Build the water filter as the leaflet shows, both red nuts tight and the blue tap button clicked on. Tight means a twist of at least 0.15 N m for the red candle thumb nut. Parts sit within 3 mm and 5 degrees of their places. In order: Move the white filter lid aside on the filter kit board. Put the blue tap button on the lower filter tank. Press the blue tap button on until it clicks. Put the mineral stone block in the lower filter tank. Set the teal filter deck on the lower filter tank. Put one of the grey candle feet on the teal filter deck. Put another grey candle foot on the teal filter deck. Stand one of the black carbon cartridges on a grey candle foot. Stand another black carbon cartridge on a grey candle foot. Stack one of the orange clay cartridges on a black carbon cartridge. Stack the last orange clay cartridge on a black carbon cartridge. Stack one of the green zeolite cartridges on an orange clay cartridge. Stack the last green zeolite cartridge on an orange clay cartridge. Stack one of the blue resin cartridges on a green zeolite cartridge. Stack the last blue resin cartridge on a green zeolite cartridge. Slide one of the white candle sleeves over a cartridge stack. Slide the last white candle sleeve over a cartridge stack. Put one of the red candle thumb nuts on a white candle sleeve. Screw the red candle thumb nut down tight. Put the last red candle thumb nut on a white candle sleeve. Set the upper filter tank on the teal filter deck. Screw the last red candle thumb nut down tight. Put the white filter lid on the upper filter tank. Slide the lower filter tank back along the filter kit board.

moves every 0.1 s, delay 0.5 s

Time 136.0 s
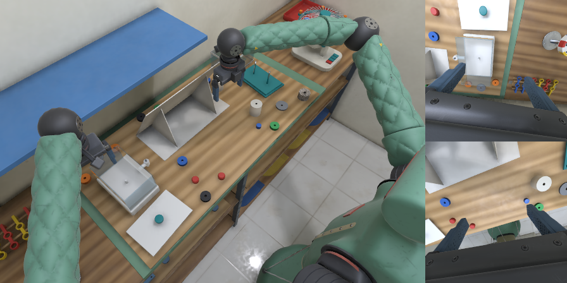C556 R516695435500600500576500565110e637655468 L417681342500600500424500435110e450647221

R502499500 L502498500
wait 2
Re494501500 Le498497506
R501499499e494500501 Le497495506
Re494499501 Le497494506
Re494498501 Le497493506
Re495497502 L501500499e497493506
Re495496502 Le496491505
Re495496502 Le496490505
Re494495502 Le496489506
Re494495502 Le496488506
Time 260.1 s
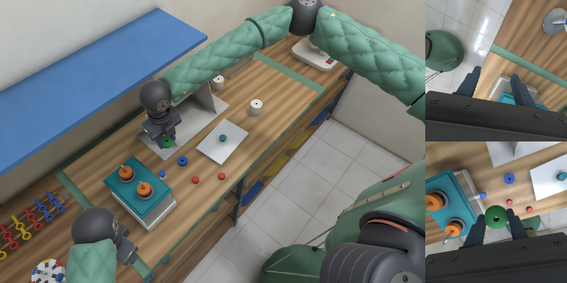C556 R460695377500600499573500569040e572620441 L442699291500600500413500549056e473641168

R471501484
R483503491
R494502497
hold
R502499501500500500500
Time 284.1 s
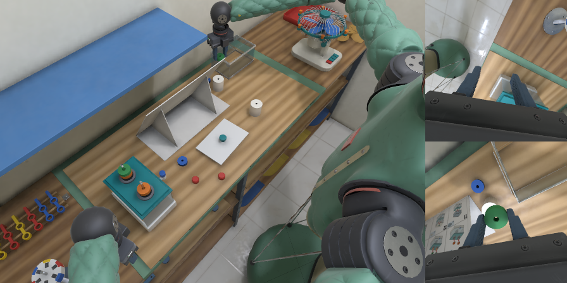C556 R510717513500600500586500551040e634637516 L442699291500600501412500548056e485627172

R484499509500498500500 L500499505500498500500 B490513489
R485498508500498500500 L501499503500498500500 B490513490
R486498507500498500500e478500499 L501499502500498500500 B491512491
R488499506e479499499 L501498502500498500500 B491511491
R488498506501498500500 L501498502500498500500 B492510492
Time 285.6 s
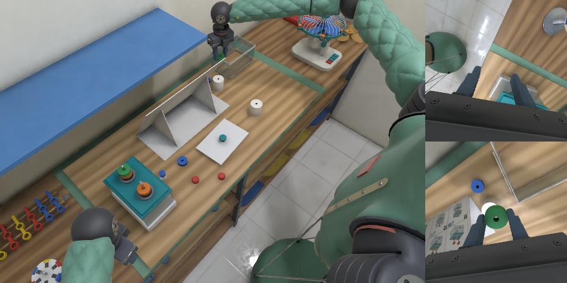C556 R510717513499600500586500551040e634638492 L442699291500600500413500548056e470625168

hold
hold
hold
R501491499
R501483498
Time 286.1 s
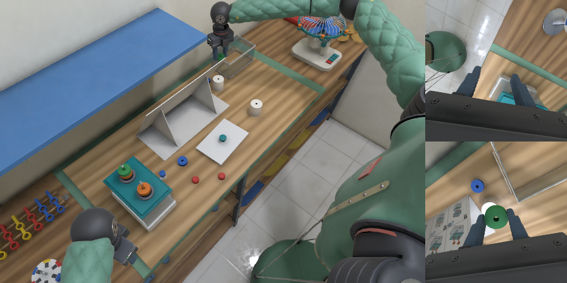C556 R510717513500600500586500551040e633638491 L442699291500600500412500548056e469625168

R503469495
R505458491
R507451483
R510452474
R511455467e505485500
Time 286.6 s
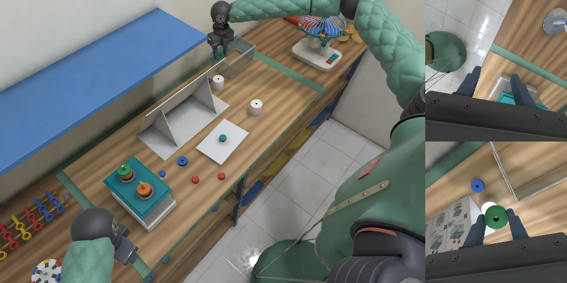C556 R510715513500600500586500551040e633638491 L442699291500600500412500548056e469625168

R512459462e506485499
R513464458e505488500 Le495499506
R513468456e505493500
R512469453e503491500 Le494493508
R513475450e499491499
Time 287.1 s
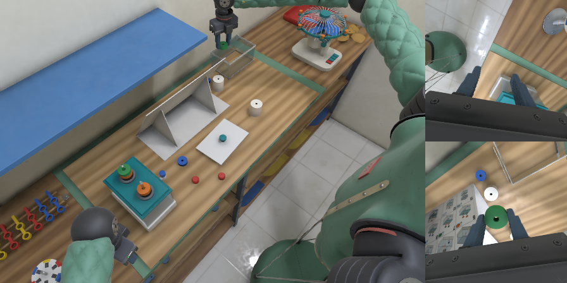C556 R513693504499600501586500551040e639631491 L442699291500600500412500548056e469625168

R512477448
R509476447
R507481446
R506484445
R503486444
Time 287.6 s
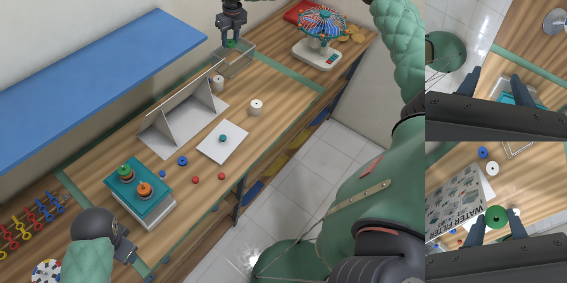C556 R519676482499600501586500551040e645624491 L442699291500600500412500548056e469624168

R499488444e474491500
R493491445e466490499
R487494446e457491497
R480498449e451496496
R473500452e444497493
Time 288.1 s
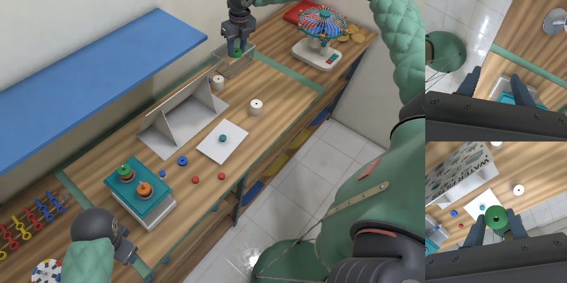C556 R523666454500600501586500551040e644621490 L442699291500600500412500548056e469626168

R467505456e442497491
R464508461
R462509464
R461511466
R459513466e442505481
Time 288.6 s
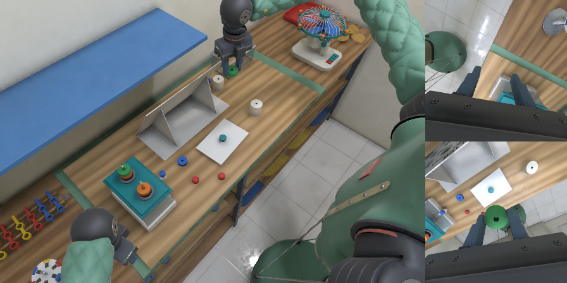C556 R515663425500600500586500551040e627616489 L442699290500600500412500548056e469625168

R459513468e445505479
R459513467e445506476
R461514465e448508475
R463513464
R463513461
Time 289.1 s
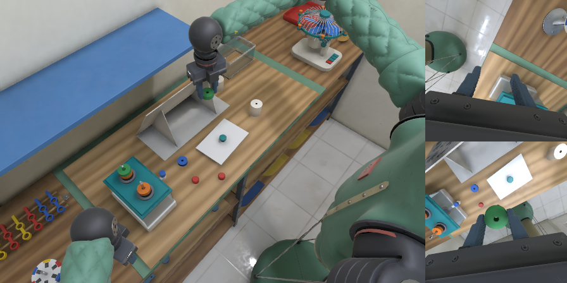C556 R495669405501600500586499551040e598615483 L442699291500600500412500548056e469625168

R466512460
R468512458
R470512457
R471513455e455510462
R473513455e458509461
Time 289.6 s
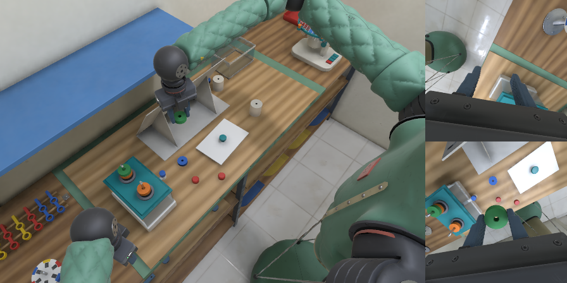C556 R473677387501600500586499551040e571617471 L442699290500600500412500548056e469625168

R474513454e460511460
R478515456e464514461
R481515462e470513465
R488515473
R494510486
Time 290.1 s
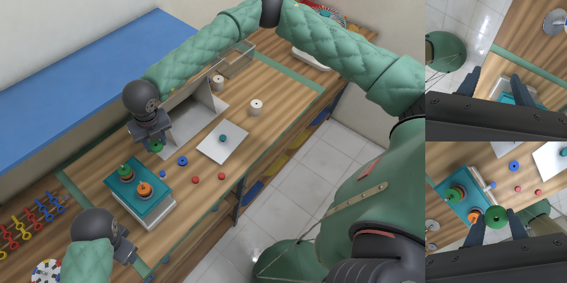C556 R456684364501600500586499551040e548621454 L442699290500600500412500548056e469625168

R499505495
hold
hold
hold
R502504499
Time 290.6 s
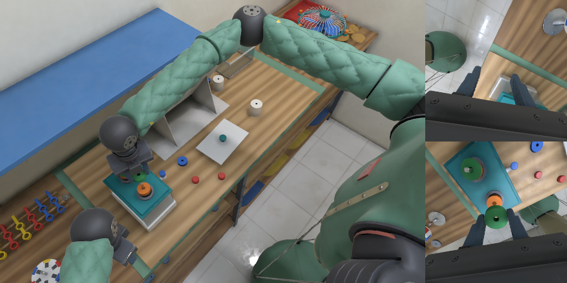C556 R445692345500600500586500551040e533626437 L441699290500600500412500548056e468624168

R502509500
R502512500
R501512501
R502514501
R502515501
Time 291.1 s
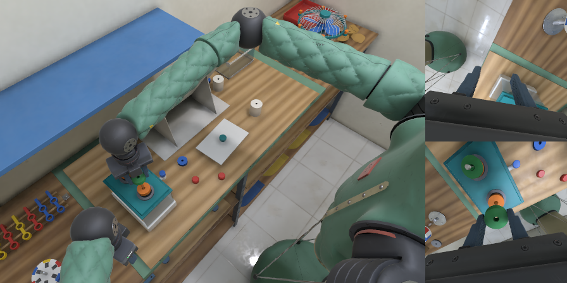C556 R445694344500600500586500551040e532627436 L442699291500600500412500548056e468624168

R502519500
R502521500
R502517500
R501510500500500500517
hold
